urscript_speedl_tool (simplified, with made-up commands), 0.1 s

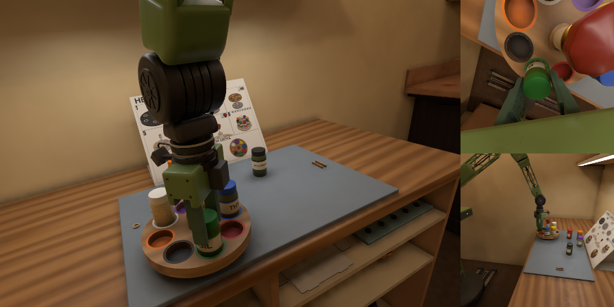R -68 278 331, 0 100 0, 32 0 95, 45. Base. Camera 372, -4 39 92, 99 11 0

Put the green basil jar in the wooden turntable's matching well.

speedl(in_tool([0.000, 0.000, 0.000, 0.00, 0.00, 0.00]), a=5)
rq_move(113)
set_base([0.000, 0.000, 0.00])
